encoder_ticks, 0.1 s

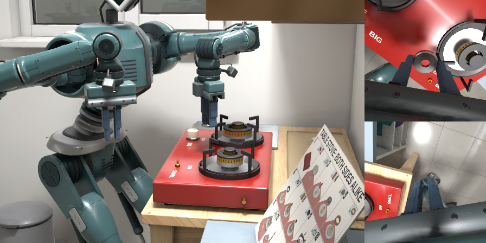R joints 89 89 -70 120 -80 106 -107, 328 -402 237, 1 0 -100, -65 -76 0, 12. L joints 98 14 -90 103 -82 91 -39, 376 -13 186, 0 1 -100, 79 -62 -1, 43. Torso joints 326. Base. Camera 1103 -1388 602, -49 83 -26, 86 51 -1
3057,3063,1256,3414,1133,3256,828,12,3160,2205,1023,3222,1111,3081,1606,43,326,0,0,2048

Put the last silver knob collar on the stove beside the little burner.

3057,3063,1256,3413,1133,3256,828,12,3151,2080,1021,3147,1101,3068,1638,38,326,0,0,2048
